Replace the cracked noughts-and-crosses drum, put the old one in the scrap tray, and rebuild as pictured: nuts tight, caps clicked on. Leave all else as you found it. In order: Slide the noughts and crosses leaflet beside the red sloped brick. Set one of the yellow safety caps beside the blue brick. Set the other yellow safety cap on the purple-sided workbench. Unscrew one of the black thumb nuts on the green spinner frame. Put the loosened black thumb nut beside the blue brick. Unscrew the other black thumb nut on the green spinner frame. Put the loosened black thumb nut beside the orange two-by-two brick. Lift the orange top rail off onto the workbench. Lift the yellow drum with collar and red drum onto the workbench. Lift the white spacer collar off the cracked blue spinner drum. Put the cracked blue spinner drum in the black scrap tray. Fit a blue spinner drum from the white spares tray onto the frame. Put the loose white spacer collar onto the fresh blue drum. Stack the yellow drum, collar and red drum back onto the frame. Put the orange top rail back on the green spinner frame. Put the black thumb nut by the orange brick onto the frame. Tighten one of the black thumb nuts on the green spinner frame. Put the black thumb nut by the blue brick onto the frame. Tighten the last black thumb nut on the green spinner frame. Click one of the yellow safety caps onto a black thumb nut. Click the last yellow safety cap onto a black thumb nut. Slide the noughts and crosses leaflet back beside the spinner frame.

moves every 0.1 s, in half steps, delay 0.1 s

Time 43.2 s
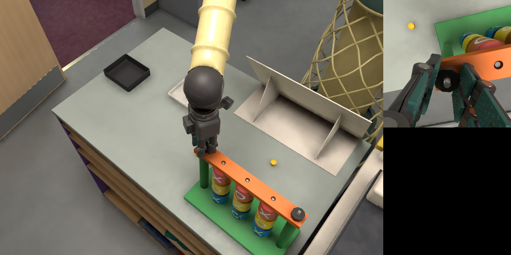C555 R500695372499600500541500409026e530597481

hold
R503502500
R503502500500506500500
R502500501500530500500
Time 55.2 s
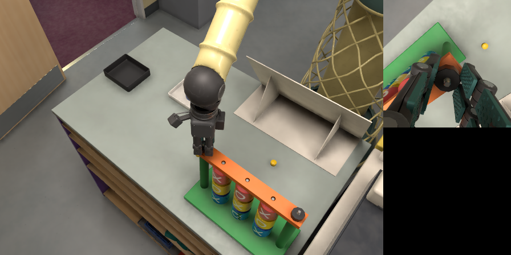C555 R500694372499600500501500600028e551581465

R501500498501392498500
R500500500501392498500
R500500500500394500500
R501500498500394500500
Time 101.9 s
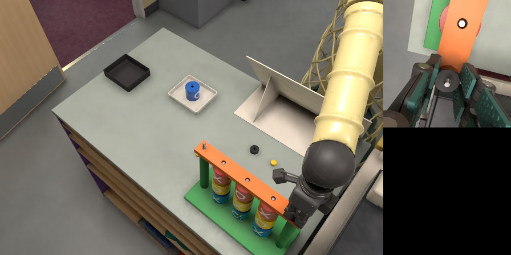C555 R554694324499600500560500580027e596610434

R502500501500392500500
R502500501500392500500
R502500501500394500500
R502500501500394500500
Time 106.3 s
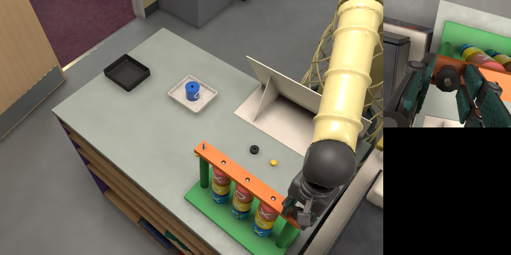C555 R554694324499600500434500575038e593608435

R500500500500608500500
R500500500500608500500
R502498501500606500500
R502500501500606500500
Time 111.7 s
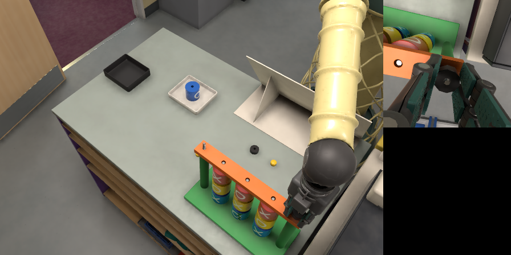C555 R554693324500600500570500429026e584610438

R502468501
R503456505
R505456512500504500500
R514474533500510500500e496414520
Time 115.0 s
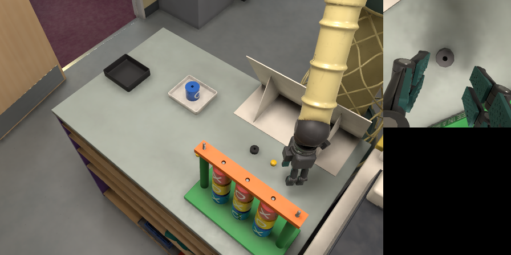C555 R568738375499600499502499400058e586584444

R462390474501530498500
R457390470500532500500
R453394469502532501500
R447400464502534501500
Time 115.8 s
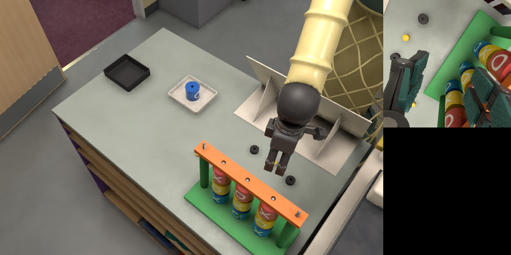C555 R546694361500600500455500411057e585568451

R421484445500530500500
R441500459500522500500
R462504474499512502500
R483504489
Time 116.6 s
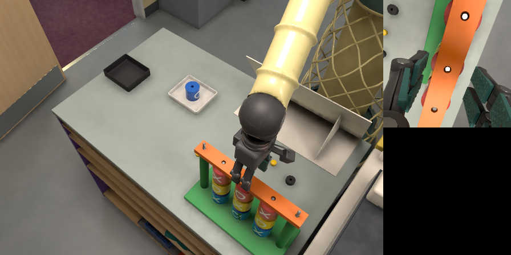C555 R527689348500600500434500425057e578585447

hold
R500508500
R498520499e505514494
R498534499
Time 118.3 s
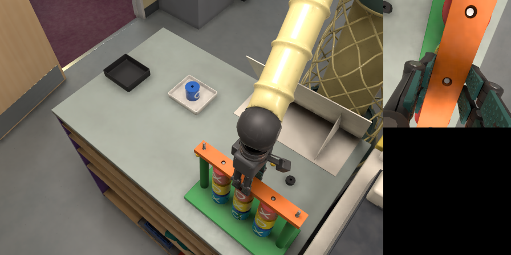C555 R527699348500600500434500425039e578591445

R503468500
R503452500
R502446501
R502444504
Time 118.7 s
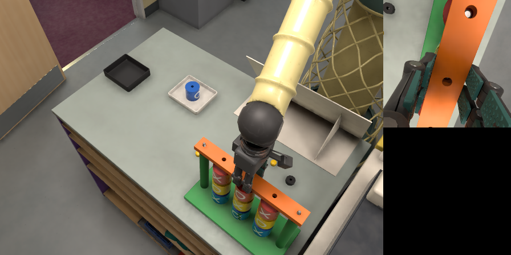C555 R527693348500600500434500425039e578587446

R504452511
R513472529
R522496549
R531524570
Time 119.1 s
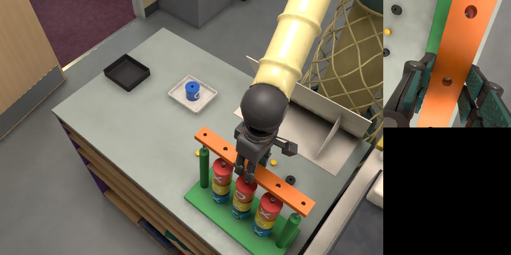C555 R528684351500600500434500425039e580578449

R535548583
R533572579e514468511
R529588568
R522602555
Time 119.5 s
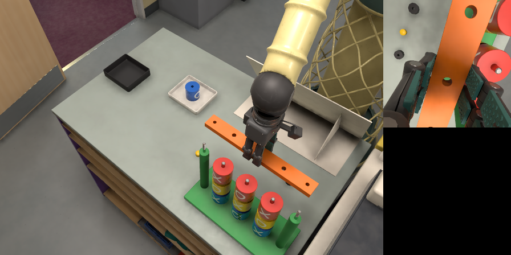C555 R535694367500600499434499425039e583567453

R517608542
R514610533
R512612526
R509610520
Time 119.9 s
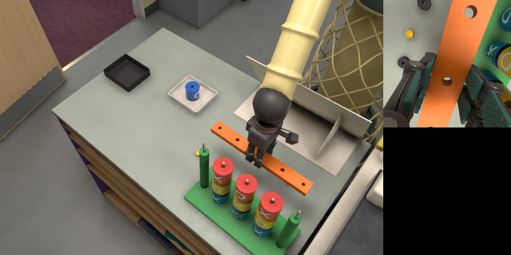C555 R540718377500600500434500425039e581574450

R509606518e492568478
R506600515e494568479
R505594512e494568482
R504576508
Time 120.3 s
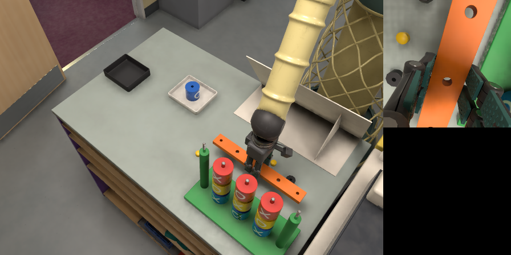C555 R541741381500600500434500425039e578589445

R502558504
R500536500
R502524501499500502514
hold
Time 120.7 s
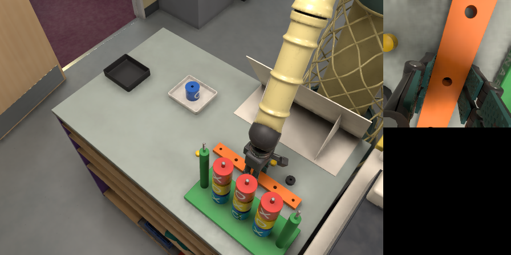C555 R542755382500600500434500425039e576600443

R503500500
hold
hold
hold
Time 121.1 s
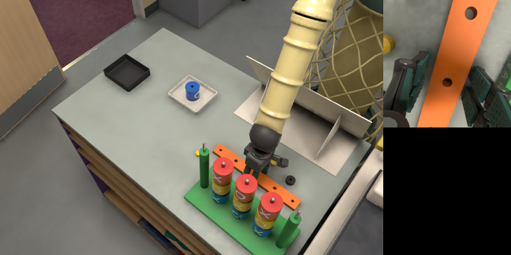C555 R542756382499600500434499425053e577601443

hold
R502486501
R500472500
R500462497498506496500
R501458493494518492500
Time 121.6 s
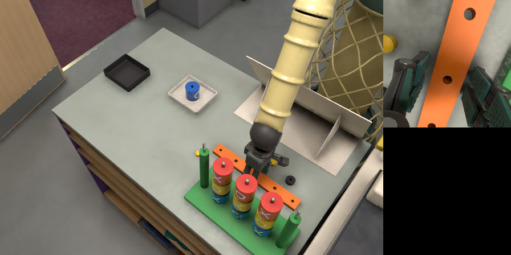C555 R542754382499600500434499425054e577599443

R498454483484538484500
R497452472474558478509
R497452466464572478500
R497454463457576480500
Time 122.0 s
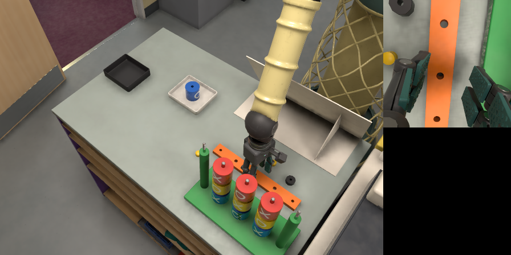C555 R542744378507599487417499445058e569591450

R496456461455578486500
R493458461452580492500
R494462464454578499500
R493464468456574505500e448516535
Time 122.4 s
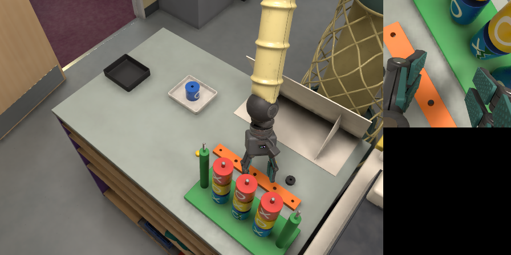C555 R541735370498588453400499501062e554584462

R496466468459570512500e477524509
R496468468460568516500
R496476476470554514500
R499484486481536510500
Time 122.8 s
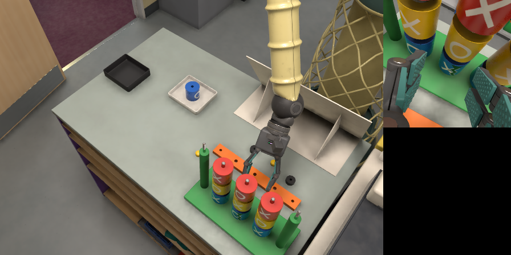C555 R539727363462569438414499551062e549588464

R499492494491520508500
hold
hold
hold
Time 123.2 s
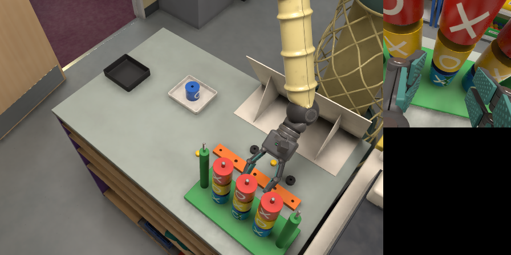C555 R538725361448562441425500566063e552591461

hold
hold
R501500498
R501502498
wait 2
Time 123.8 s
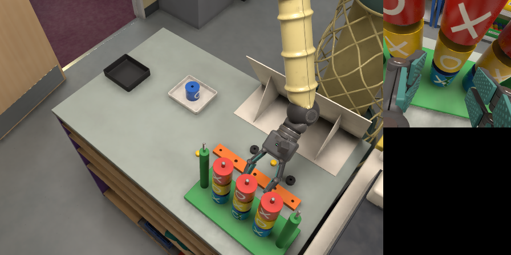C555 R538725361448561441425499566062e553591460

hold
R494502492
R483506483
R476510475
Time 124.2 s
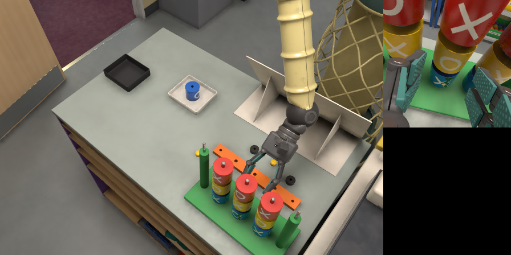C555 R537726360448561441425500566062e553591460

R473510470
R473506467
R474502468
R479502475
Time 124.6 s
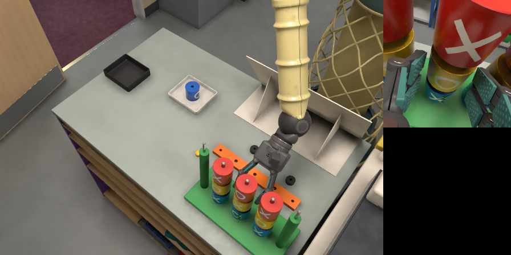C555 R531728353448562441425499566063e554595458

R484502482
R490500490
hold
hold
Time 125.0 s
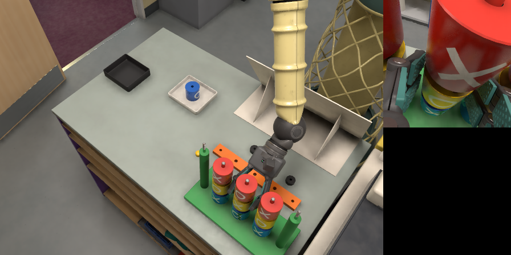C555 R528728350448562441425499566063e555598457

R503500500500500500460
R502500501500500500460
R502500501500500500460
R500498500500500500460
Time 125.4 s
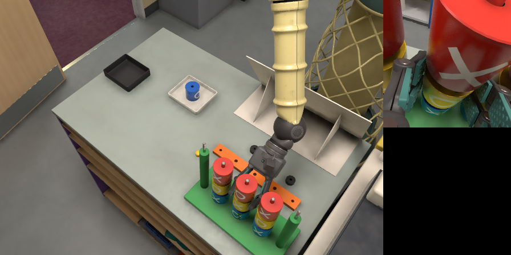C555 R528728350448562441425499566055e555598457

R500498500500500500490
R500498500500500500490
R503500500500500500490
hold
hold
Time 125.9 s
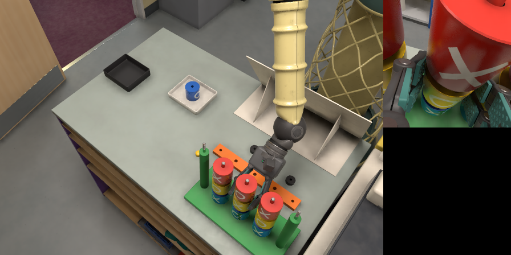C555 R528728350448562441425499566055e555598457

R500498500
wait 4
R502488501e492496506
R502474501e494480511
R499450502
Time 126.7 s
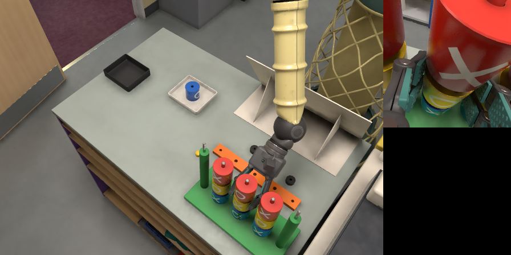C555 R528727350448562441425499566055e554597457

R500430500
R502414501
R502408501
R500406500e512428523
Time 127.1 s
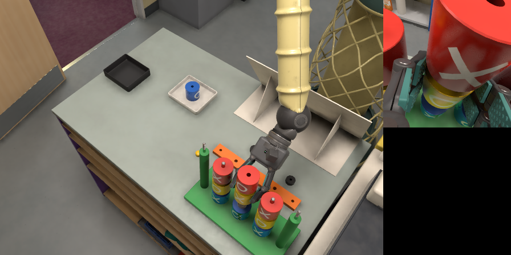C555 R528714350448561441424500566055e555586460

R500408500
R502418501
R500430503
R500450513499498502500
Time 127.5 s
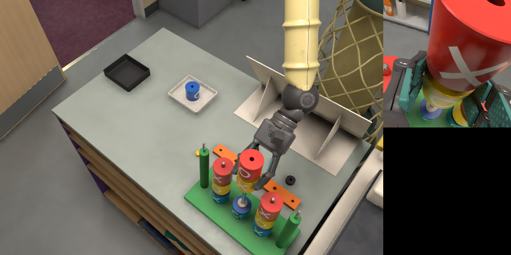C555 R528695350448562441425500566055e559571465

R499470530499496502500
R491490555500494500500
R487506578500490500500e438488563
R486524595500486500500e415502578
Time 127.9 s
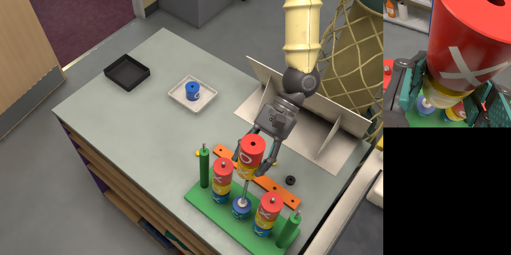C555 R528688357449561439423499564055e556563472

R481538604500484500500e407518584
R471552598500484500500e404536584
R463566586501484498500
R448576569501482498500
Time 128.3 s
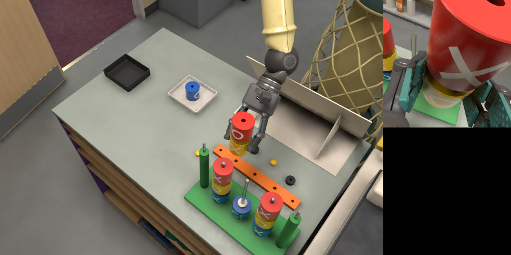C555 R524695378456561434416499555055e538567489

R437584554498482499500
R427588538498482499500
R423588524500484500500
R422588516500484500500
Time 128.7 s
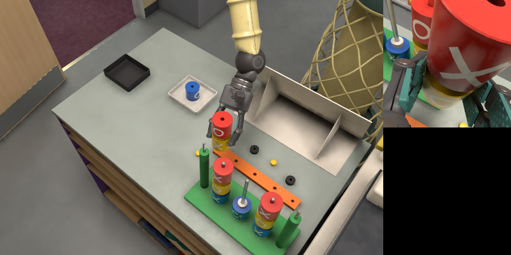C555 R512713390466562429410500543055e520583504

R424588510499486502500e448612550
R428586508499486502500
R432584506497488500500
R442580507498490499500
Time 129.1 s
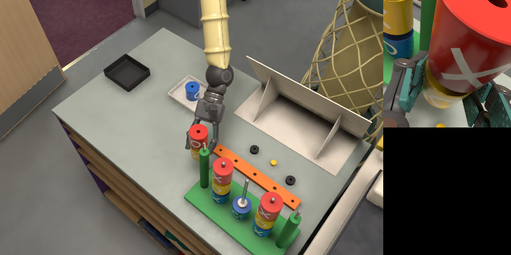C555 R496732392474562426406499533055e510605513

R455572507500492500500
R473560504
R492546501
R500532500
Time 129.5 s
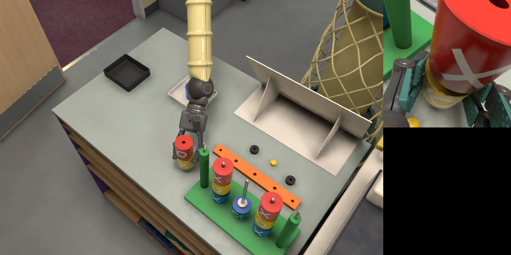C555 R486748394478562424404500527055e507625519

R501520498499500502511
R501510498
hold
hold
